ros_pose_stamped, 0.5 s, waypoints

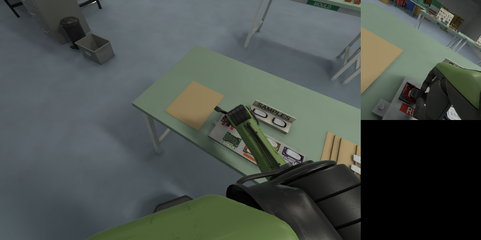R 440 -381 15, 7 5 -100, 56 -83 -1, 7, tips 17 31 107, 18 62 108, 7 44 64, -10 42 58. Base. Camera 117 -21 673, 52 -16 -84, -29 -96 0
pose: {position: {x: 0.4397, y: -0.3809, z: 0.0152}, orientation: {x: -0.956, y: -0.291, z: -0.040, w: 0.016}}
gripper: {position: 0.0069}
thumb: {thumb_x: 0.0174, thumb_y: 0.0311, thumb_z: 0.1067}
index: {index_x: 0.0180, index_y: 0.0617, index_z: 0.1082}
middle: {middle_x: 0.0067, middle_y: 0.0445, middle_z: 0.0640}
ring: {ring_x: -0.0099, ring_y: 0.0420, ring_z: 0.0578}
base: {forward: 0.0000, left: 0.0000, turn_left: 0.000}

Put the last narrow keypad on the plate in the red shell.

pose: {position: {x: 0.4398, y: -0.3806, z: 0.0160}, orientation: {x: -0.956, y: -0.291, z: -0.040, w: 0.016}}
gripper: {position: 0.0146}
thumb: {thumb_x: 0.0173, thumb_y: 0.0262, thumb_z: 0.1068}
index: {index_x: 0.0169, index_y: 0.0665, index_z: 0.1081}
middle: {middle_x: 0.0067, middle_y: 0.0443, middle_z: 0.0703}
ring: {ring_x: -0.0099, ring_y: 0.0409, ring_z: 0.0635}
base: {forward: 0.0001, left: 0.0000, turn_left: 0.001}
